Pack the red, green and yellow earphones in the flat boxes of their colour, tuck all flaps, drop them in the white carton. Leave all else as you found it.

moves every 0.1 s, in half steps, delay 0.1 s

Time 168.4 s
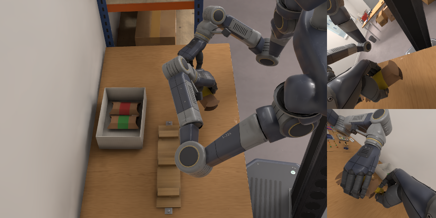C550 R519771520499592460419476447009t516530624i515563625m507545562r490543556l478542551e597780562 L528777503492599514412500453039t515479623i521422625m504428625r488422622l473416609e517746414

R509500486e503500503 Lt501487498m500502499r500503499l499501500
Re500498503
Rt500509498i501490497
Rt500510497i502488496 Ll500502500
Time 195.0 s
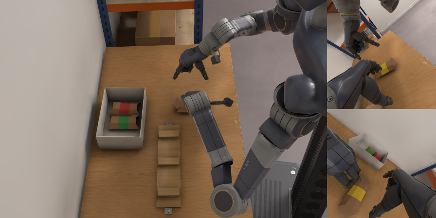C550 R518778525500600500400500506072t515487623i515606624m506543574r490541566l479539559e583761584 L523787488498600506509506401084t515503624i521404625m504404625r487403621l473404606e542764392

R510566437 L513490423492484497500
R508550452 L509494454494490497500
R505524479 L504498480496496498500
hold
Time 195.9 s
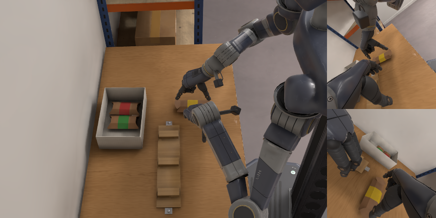C550 R519790513499600500400499506072t515487623i515606624m506543574r490541566l479539559e582768576 L525785473500600500519500402084t515503624i521404625m504404625r487403621l473404606e553764381

R502532514
R501536513
R503530506
R501526501 L501500499
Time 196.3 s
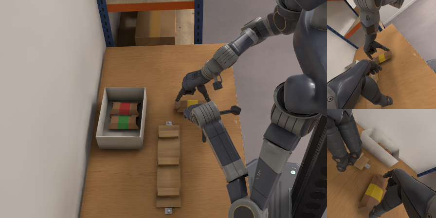C550 R519796515500600501400500506072t515487623i515606624m506543574r490541566l479539559e585767578 L525785473500600500519500402084t515503624i521404625m504404625r487403621l473404606e553764381

R503526500
R501524499
R503524500
hold
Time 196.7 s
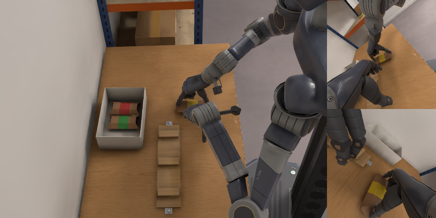C550 R519802515500600501400500506072t515487623i515606623m506543574r490541566l479539559e588768578 L525785473500600500519500402084t515503624i521404625m504404625r487403621l473404606e553764381

hold
R501500499
hold
hold
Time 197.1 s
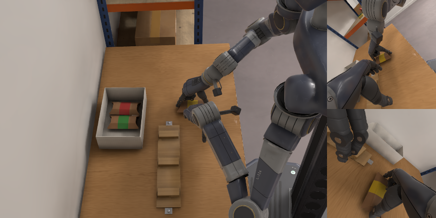C550 R520804515500600501400500506072t515487623i515606623m506543574r490541566l479539559e589768578 L525785473500600500519500402084t515503624i521404625m504404625r487403621l473404606e553764381

hold
Rt500504501i500490502
Rt500512502
Rt500509501i500491501
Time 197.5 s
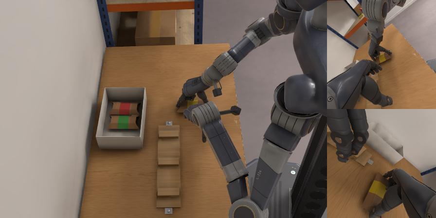C550 R520804515500600501400500506070t515488623i515603624m506543574r490541566l479539559e589768578 L525785473500600500519500402084t515503624i521404625m504404625r487403621l473404606e553764381

Rt500515503i500486503m500500499r500500499
Rt501528504i501470503m500500497r500500497l500500497
Rt501542502i502457500
Rm500500497r500500497l501500497
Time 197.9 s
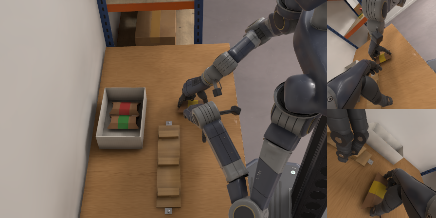C550 R520804515500600501400500506064t515492624i515599625m506544573r490541564l479539558e589768578 L525785473500600500519500402084t515503624i521404625m504404625r487403621l473404606e553764381

Ri502459499m500500497r500500497l501501498
R500500500m500500497l501501498
Rm500500497r500500497l500500498
Rm500500497l500500498
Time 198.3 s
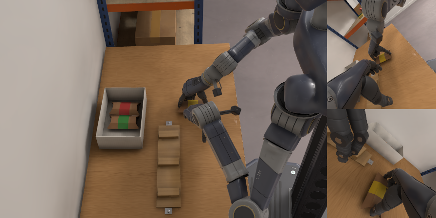C550 R520804515500600501400500506063t515493624i515598625m506544569r490541561l479540555e589768578 L525785473500600500519500402084t515503624i521404625m504404625r487403621l473404606e553764381

Rm500500497r500501497l500500498
hold
Rm500501498l500501499
Rm500501498r499501499l500501499
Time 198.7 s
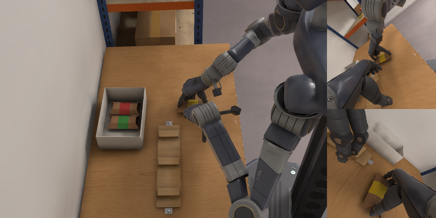C550 R519804515500600501400500506063t515493624i515598625m506544564r490541557l479541552e589768578 L525785473500600500519500402084t515503624i521404625m504404625r487403621l473404606e553764381

R501498501
R501486501
R503470500
R501450499
R501434499e463490499
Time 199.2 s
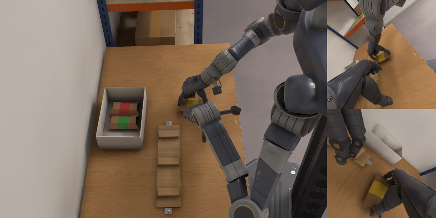C550 R519801516500600501400500506063t515493624i515598625m506545563r490542557l478541551e588768578 L525785473500600500519500402084t515503624i521404625m504404625r487403621l473404606e553764381

R497426497e452486498
R489430494e444484492
R472446485
R453462473
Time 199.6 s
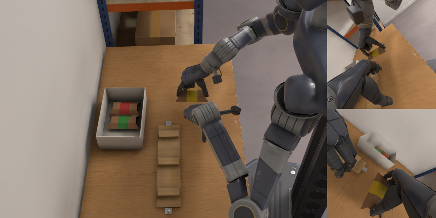C550 R518786515500600501400500506063t515493624i515598625m506545563r490542557l478541551e579766577 L525785473500600500519500402084t515503624i521404625m504404625r487403621l473404606e553764381

R429480462
R411492451500498500500e417470463
R402496447e418464459
R399496446e424464453
